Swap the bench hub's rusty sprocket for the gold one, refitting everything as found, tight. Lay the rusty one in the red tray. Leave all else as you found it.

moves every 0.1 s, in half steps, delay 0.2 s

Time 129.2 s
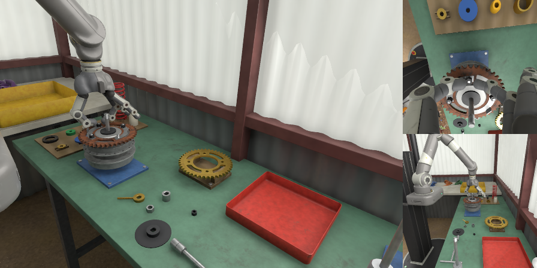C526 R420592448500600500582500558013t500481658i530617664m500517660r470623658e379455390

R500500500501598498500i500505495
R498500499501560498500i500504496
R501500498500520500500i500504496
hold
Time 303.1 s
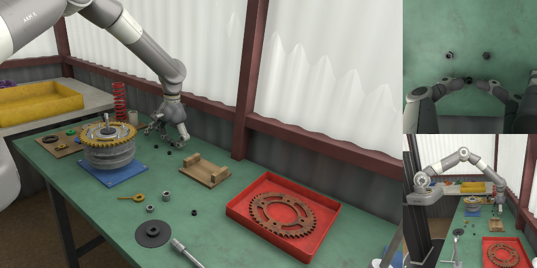C526 R476625480500600500425500566022t500476658i530625657m500521660r470625657e419496426

Rt500504500m500495500
Rm500495500
Rt500504499m500494499
Rt500501498m500497498
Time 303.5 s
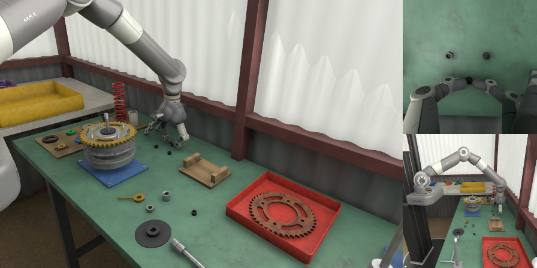C526 R476625480500600500425500566008t500482659i530625657m500514660r470625657e419496426

Rt500503497i500496503m500495496r500497502
Rt500504497i500494505m500494496r500496504
R500498500i500493506m500493497r500495504
R500488500t500505498i500493505m500492497r500492506
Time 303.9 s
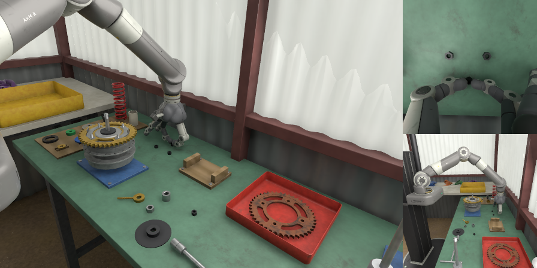C526 R476625480500600500425500566006t500483658i530624658m500512660r470624658e419496426

R500472500500504500500t500506497i500492506m500492496
R498448499500518500500i500493505m500491495r500492506
R499426497500536500500t500507496i500493505m500490495r500492505
R494410493500560500500i500493504m500489494r500492505
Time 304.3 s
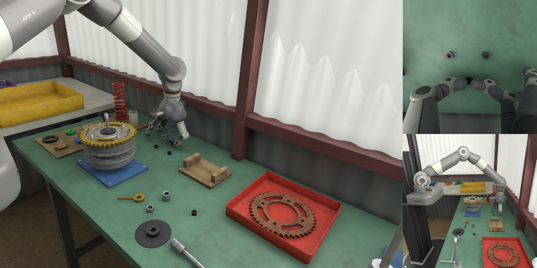C526 R476622480500600500426500567006t500483659i530615665m500512661r470616664e418495425

R486404486500582500500t500508496i500494504r500493504e445456486
R477406478500594500500t500508495i500495503m500488493r500494503e434458486
R468412472499600502500t500509495i500495503m500487493r500495503e431458483
R461422463497602501500i500495502r500495503
